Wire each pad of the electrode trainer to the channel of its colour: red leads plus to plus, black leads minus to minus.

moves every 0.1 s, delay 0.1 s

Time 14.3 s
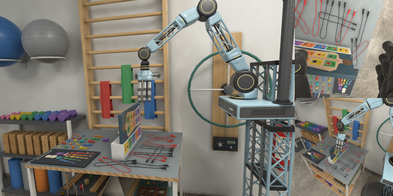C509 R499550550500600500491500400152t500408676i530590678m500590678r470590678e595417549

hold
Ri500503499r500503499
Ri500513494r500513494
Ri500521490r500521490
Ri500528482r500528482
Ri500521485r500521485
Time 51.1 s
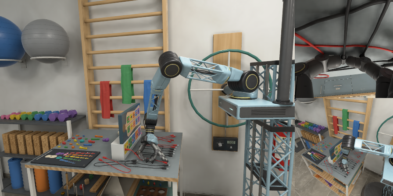C509 R498654532488586451592490461007t500484658i530622660m500514660r470625657e533500505

Rt500499500m500499500
Rt500502499i500501499m500497498r500498501
Rt500503498i500497502m500495497r500494505
R500501500i500494505r500492507
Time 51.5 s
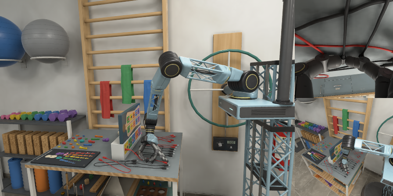C509 R498654532489586451592490461005t500484657i530620661m500512659r470622659e533500505

R500497500i500493505r500492506
R500493500i500494505r500492506
R500489500i500495504r500493505
R500490500r500492505
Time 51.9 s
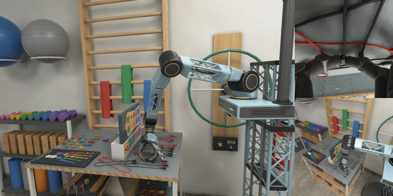C509 R498651532489586451592489461005t500484658i530612668m500512660r470613666e534498505

Rt500502499m500497499r500493505
Ri500502498r500496502
R500500501i500503497
Ri500504497r500502499
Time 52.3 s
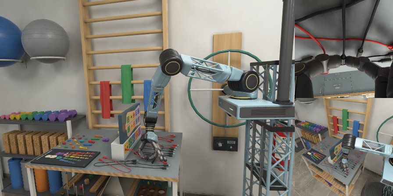C509 R498650532489586451592490461005t500484658i530610669m500512660r470606670e534496505

Rr500503498
hold
R500499500i500505496m500496498r500502498
R501493500t500505498i500502498m500492496r500501499
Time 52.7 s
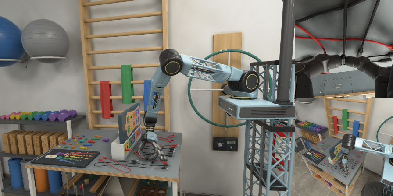C509 R498650532489586451592490461005t500484658i530614666m500512660r470609668e534496505

R502484500500501500500t500508496i500499500m500487493r500497502
R506471501499504499500t500510495i500498502m500486492r500493504
R510462501499508498500i500498501m500485492r500492505
R514467505498516496500i500499500m500485491r500492505e512469499
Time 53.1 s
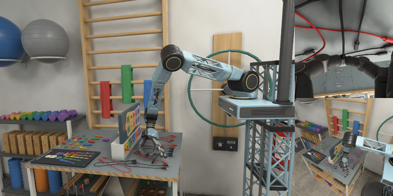C509 R499642532487586451590489458004t500484658i530610669m500512660r470606671e536491504

R513479508496523495500t500511494i500498501m500483490r500492504e508477504
R503492514494529494500t500512493i500495503m500482489e501489513
R492497518493532494500i500494503m500481488r500498501e497494519
R485500520493533495500t500513492i500496502m500480487r500502499e496497520
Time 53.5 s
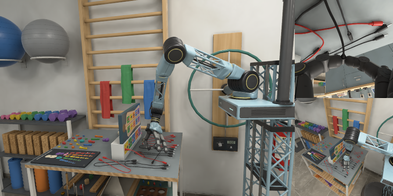C509 R502634536477585452570480431004t500484658i530607670m500512660r470597675e540481506

R482500520492533496500i500498501m500479487r500504498e496497520
R482500520492533497500t500514492i500499501r500504498e497498519
R481500521492533498500t500514491i500499500m500478486e497499518
R479503520492532499500t500515491m500477485e497501516
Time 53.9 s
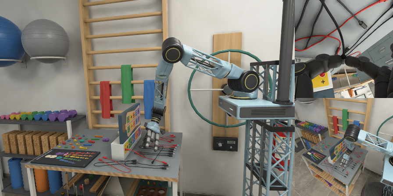C509 R493634546458581459525467409004t500485658i530603673m500512661r470601673e538479516

R476507519492530500500e495505514
R472513517494523501500t500515490m500476484
R470517515496516501500
R475516510498509501500t500516489i500499501m500475482
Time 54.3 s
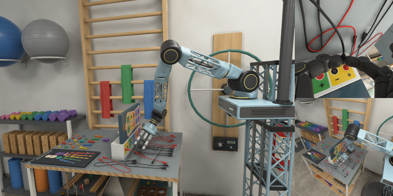C509 R482638553446577468494458409004t500485658i530602672m500512661r470602673e535483522

R483511506500505500500t500517489i500498501m500474482r500499500
R491504502
Ri500497502m500473481r500497501
Rt500515490i500494503m500476484r500495503
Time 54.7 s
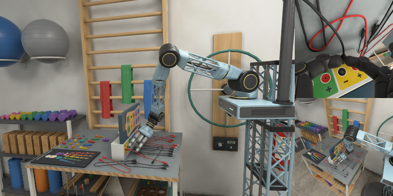C509 R477641554444577470490458410004t500485658i530600673m500512661r470600673e534486523

R501501500500500501500t500512492i500492504m500481488r500493504
Rt500510494m500484490r500493503
Ri500497501r500496502
R500499500r500499500
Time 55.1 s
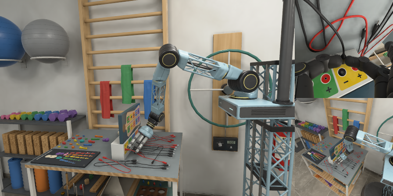C509 R478642554444577470490458410004t500485658i530594677m500512661r470593677e534487523

hold
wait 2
R500499500
hold
hold
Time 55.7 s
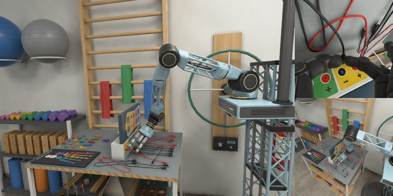C509 R478641554444577470490458410004t500485659i530593677m500512661r470593677e534486523

hold
R495495504
R490490507500499501500
R487491507t500511493i500501500m500483489r500501500
R490497504t500510494m500484491
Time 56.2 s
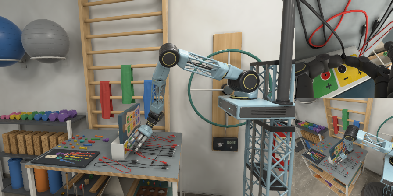C509 R475639556443577470491458410004t500485659i530593677m500512661r470593677e534485524

R492500501
R495501500
R497500500
hold
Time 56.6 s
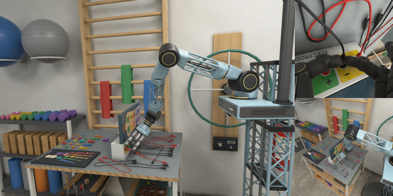C509 R472639557443577470491458410004t500484659i530594677m500512661r470595676e534485525

hold
hold
hold
R498501499500500501500
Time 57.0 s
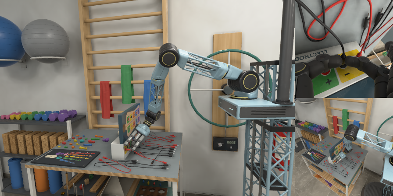C509 R472639557443577470491458410004t500484659i530594677m500512661r470595676e534485525

R496501499
R495501500501500501500
R495500501
hold
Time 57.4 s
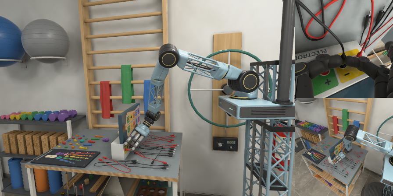C509 R470639557442576470492458409004t500484659i530594677m500512661r470595676e534486525

hold
hold
hold
R499500500
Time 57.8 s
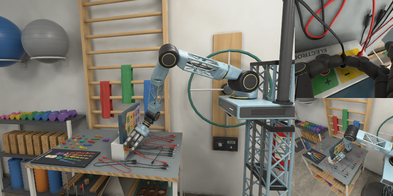C509 R470639557442576470492459409004t500484659i530594677m500512661r470595676e534486524

hold
R499500500
hold
R499499499500498501500
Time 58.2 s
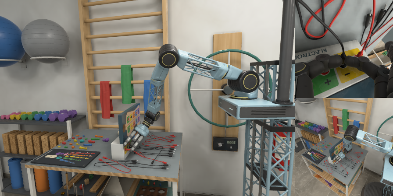C509 R470639557442576470492459409004t500484659i530594677m500512661r470595676e534486524

R499499498500497502500
R498499497500497502500t500511493m500483489
R498499497500498501500t500513492m500480486
R497499498t500515490m500477483
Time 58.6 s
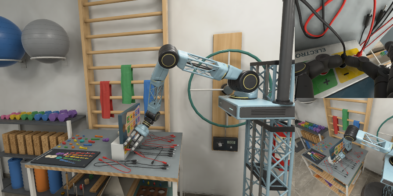C509 R470639556442575469495459409004t500484658i530594677m500512661r470595676e533487525

R496499498t500517489m500474481
R495499498t500519487m500471478
R495499498t500520486m500469475
hold
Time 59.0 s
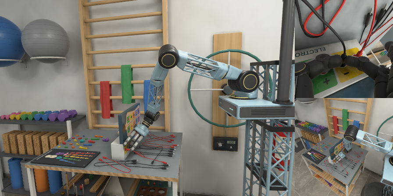C509 R469639557442575469495458409004t500485658i530594677m500512661r470595676e533487525

hold
hold
R495499498e500502495
R494499498e500502497
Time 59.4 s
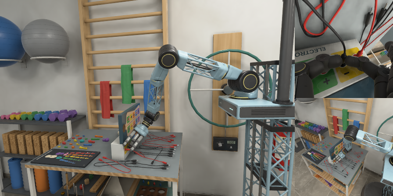C509 R468639557442575469495458409004t500485658i530594677m500512661r470595676e533487525

R496499498e500502498
R498499497t500515490m500475482e500500499
Rt500505497m500491495
Rt500499500m500500501
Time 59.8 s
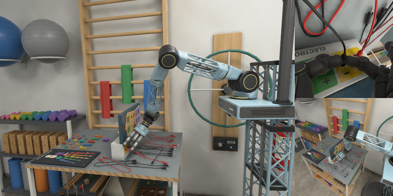C509 R468639557442575469495458409004t500485658i530594677m500512661r470595676e533488524

Rm500501500
R499500499t500499500
Rt500499500m500502500
Rt500497500m500504500
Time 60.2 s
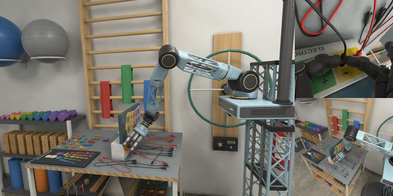C509 R468639556442575468496458409006t500483658i530594677m500512661r470595676e533488524

Rt500495499i500510495m500507499r500510495
Rt500495499i500519490m500505499r500517491
Rt500498500i500524486r500520488
R502500500500500499500t500501500i500519487m500500499r500516489
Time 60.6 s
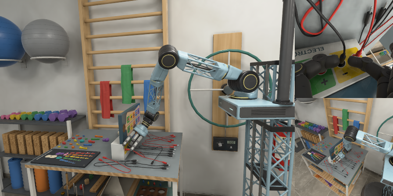C509 R468639556442575468496458409017t500478658i530611668m500518661r470609669e533488524

R508503497500500496500i500509493r500514490
R513505495500500492500i500505496r500510492
R511506496i500505496r500507494
R504504498499501497500
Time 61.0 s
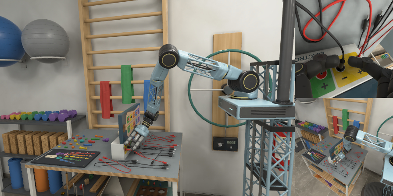C509 R471640555447579468493459409015t500480658i530619662m500518660r470622659e534487523

Ri500505496
Rr500501499
R500500500
Rt500502500m500499500
Rt500505500m500495500
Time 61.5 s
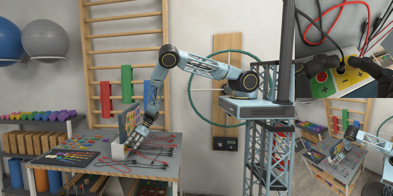C509 R472641554448579468492458410014t500480658i530623659m500518660r470624657e534487524

hold
Rt500504500m500495500
Rt500504500m500495500
Rm500495500
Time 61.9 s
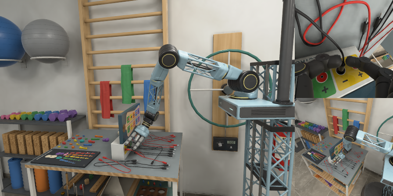C509 R472641554448579468492458410004t500485658i530623659m500512660r470624657e534487524

Rt500499500m500495500
Rt500503498i500501499m500494497r500499501
Rt500511493i500498501m500482489r500495504
Rt500519488i500495504m500473480r500493506
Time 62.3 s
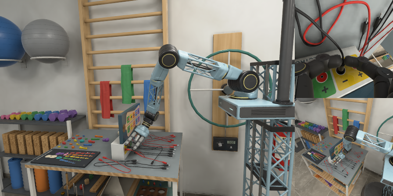C509 R472641554448579468492458410000t500485658i530621660m500509660r470623658e534487524

Rt500520487i500492506m500471478r500492506
R497499501i500493505r500492506
R494498502i500495503r500492506
R491498502i500499501r500492505
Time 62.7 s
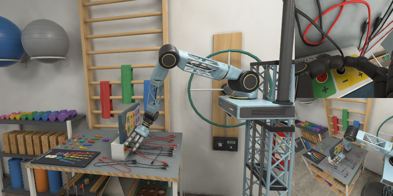C509 R471641555448579468492458410000t500487657i530607671m500509659r470614665e534487524

R489498502i500501499r500492505
R489499501r500492505
R490499502r500492505
R490498502r500492504
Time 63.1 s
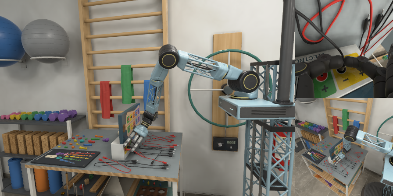C509 R470641555448579468492458410000t500487656i530603673m500509659r470605671e533487524

Rr500492504
R494498501i500505497r500493504
R497498500500499500500
R501498500
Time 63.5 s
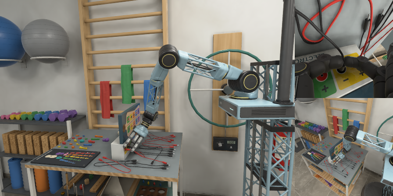C509 R470641555447579468492458410000t500487656i530605672m500509659r470596676e534487524

R503498499
R503499499
hold
hold
Rt500516489i500502499m500474481r500502499
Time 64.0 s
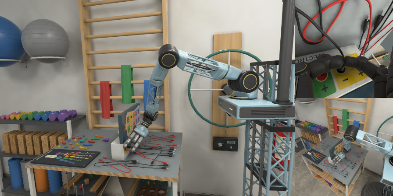C509 R470641555448579468492458409000t500487657i530608671m500509659r470595676e534487524

Rt500507495i500505496m500487491r500514492
Rt500496500i500514489m500503499r500523486
Rt500492501i500513490m500509501r500519488
Rt500492501m500511501r500516489
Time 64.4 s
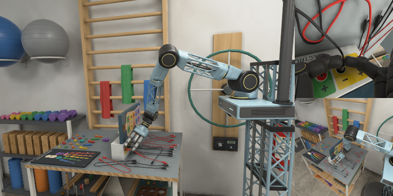C509 R470641555448579468492458410002t500485657i530612668m500510659r470611668e534487524

Ri500508494r500511491
Rt500497500m500504500
Rt500499500i500505496m500501500
R504497500t500501500i500504496m500499500r500504496
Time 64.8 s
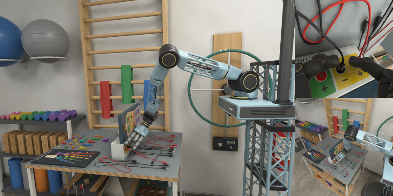C509 R471641555448579468492458409018t500479658i530621660m500520660r470622660e534487524

R510492499500499500500i500503497
R519486500501494500500i500502498
R529482502502487500500m500499500
R534483506502479499500i500505496e504489506
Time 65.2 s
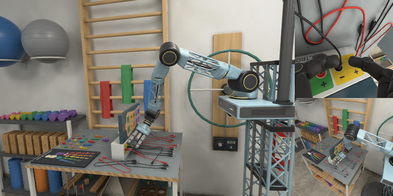C509 R476637554450579466497459409016t500479658i530621660m500519660r470622660e535484524

R536489511503470499500
R536496515504464499500i500503497
R536500516504462500500
R536501517504462500500
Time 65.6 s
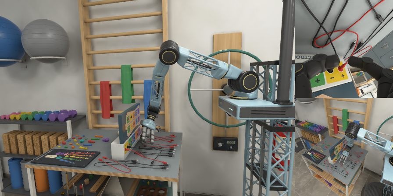C509 R491633558467582453535464413015t500480658i530625657m500518660r470622660e535481527

R535502516504462500500
R534502516503462501500e494514504
R535503517503462501500
R536503517503462502500
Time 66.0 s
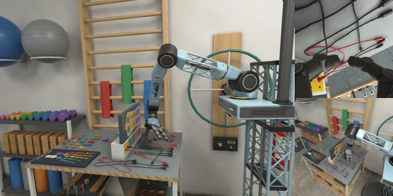C509 R507634565495584446578469446015t500480658i530625656m500518660r470622659e533487531

R535503516503462502500
R534503516503461503500
R532504516502461503500
R531503517502462503500
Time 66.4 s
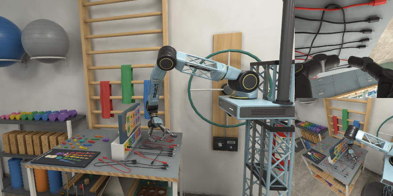C509 R521635571518586453597475492015t500480658i530625656m500518660r470622659e532490530

R529503518502462503500
R526503518501461503500e500504486
R524503518500461503500e501502486
R524503518500461504500e502500486
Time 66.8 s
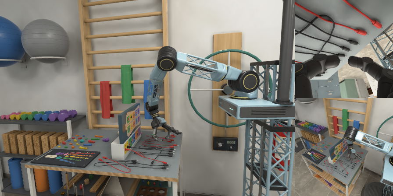C509 R532637579535588468589480542015t500480658i530625656m500518660r470622659e532491526

R524503518499461504500
R524503518499461503500
R523504519499462503500
R522504518498464503500
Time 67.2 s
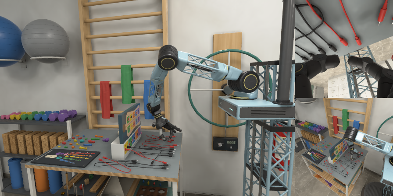C509 R541638585542589484561486578015t500480658i530625656m500518660r470622659e533489524

R520506516498467502500
R515506512499474501500
R510506508500482501500
R506503504500490501500
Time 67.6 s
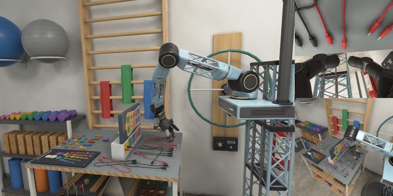C509 R549640591542591500523490597015t500480658i530625656m500518660r470622659e534486523

hold
hold
R500501500
hold
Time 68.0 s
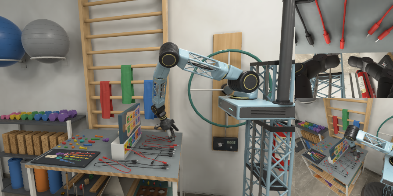C509 R549641592542591501519490598015t500480658i530625656m500518660r470622659e534485523

hold
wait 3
R500500501
hold
hold
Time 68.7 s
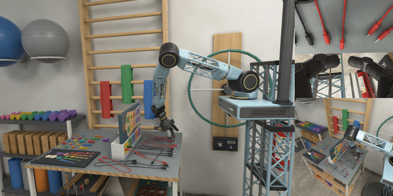C509 R549641592542591501520490598015t500480658i530625656m500518660r470622659e534485523

hold
R493504502499500496500
R486509504499501493500
R480519505499502491500
R482524504499502491500
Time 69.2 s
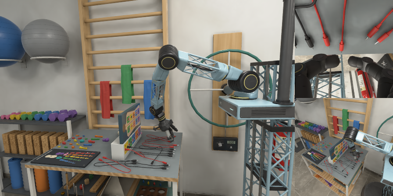C509 R546643593547588500520490597015t500480658i530625656m500518660r470622659e531494523

R489525503
R496521501499500498500
R505514499
R511508498
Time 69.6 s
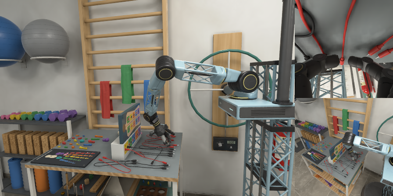C509 R542652594554584498520489597015t500480658i530625656m500518660r470622659e529505525

R514504497
R518504496
R517504496t500499501
R514505497
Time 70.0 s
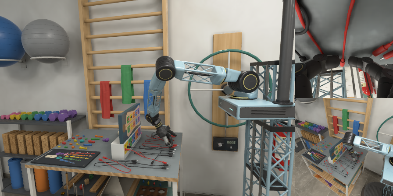C509 R547653593553585497521490597014t500481656i530625656m500518660r470622659e529503526

R509505498t500498502
hold
Rt500498503
Rt500497503
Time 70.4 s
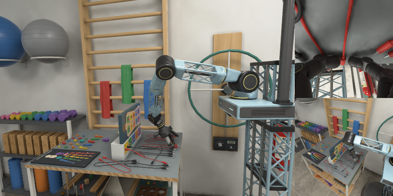C509 R550654592553585497521491597014t500481656i530625656m500518660r470622659e529503526

Rt500497504
hold
Rt500496504
R503502500t500496504
R504501500
Rt500496504
R503503499t500496504
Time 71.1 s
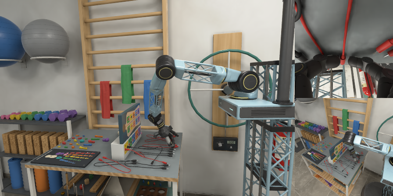C509 R550653592553585497521490597015t500480658i530625656m500518660r470622659e529503526

R502504499t500502501m500497500r500503497
Rt500505500m500495500
hold
R503504501m500495500
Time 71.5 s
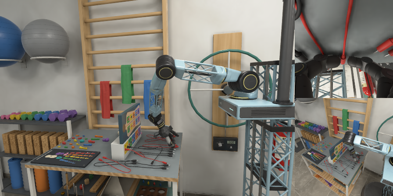C509 R550653592553585497520491597009t500482657i530625656m500515660r470621660e529503525

Rt500503500m500495500
Rt500500501m500499500
Rt500501500i500498502m500497498r500503498
Rt500502499i500493506m500495497r500499501
